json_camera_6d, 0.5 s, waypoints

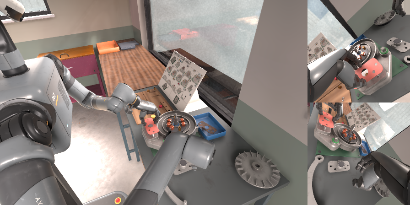R 162 229 641, 9 82 57, 36 -56 75, 30, tips 17 24 123, 26 70 125, 6 70 124, -13 41 66. L -17 98 850, 8 81 58, -95 24 -21, 39, tips 16 -16 124, 26 -70 125, 6 -73 124, -13 -41 62. Base. Camera 702, -8 -81 -58
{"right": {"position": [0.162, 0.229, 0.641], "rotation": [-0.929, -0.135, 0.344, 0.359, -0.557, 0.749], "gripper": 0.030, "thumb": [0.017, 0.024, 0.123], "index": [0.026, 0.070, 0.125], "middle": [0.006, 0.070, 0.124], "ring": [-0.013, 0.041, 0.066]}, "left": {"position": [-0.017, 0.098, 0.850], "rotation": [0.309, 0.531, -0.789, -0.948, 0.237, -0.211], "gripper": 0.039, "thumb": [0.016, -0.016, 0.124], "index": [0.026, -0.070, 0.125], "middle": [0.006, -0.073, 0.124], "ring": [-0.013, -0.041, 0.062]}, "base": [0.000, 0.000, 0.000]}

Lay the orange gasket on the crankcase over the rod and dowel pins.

{"right": {"position": [0.162, 0.230, 0.641], "rotation": [-0.929, -0.136, 0.345, 0.360, -0.557, 0.749], "gripper": 0.030, "thumb": [0.017, 0.023, 0.123], "index": [0.025, 0.070, 0.125], "middle": [0.006, 0.070, 0.124], "ring": [-0.013, 0.041, 0.067]}, "left": {"position": [-0.018, 0.102, 0.853], "rotation": [0.309, 0.519, -0.797, -0.949, 0.224, -0.222], "gripper": 0.024, "thumb": [0.017, -0.020, 0.123], "index": [0.026, -0.068, 0.125], "middle": [0.006, -0.071, 0.124], "ring": [-0.013, -0.041, 0.062]}, "base": [0.000, 0.000, 0.000]}
